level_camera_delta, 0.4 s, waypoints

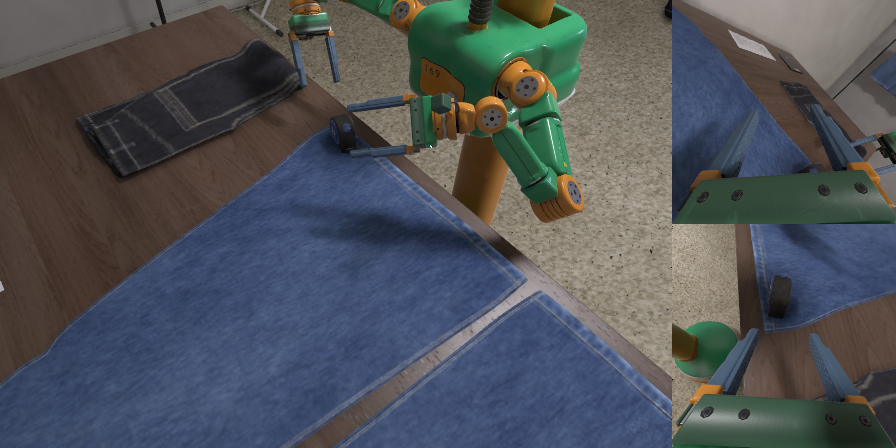R -46 673 1000, 19 70 -69, -91 -13 -38, 68. L 26 593 723, -97 21 9, -6 -60 79, 70. Camera 1520, -1 76 65, 100 2 0

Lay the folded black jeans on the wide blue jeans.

R433501627506493532500 L482484527541492471500
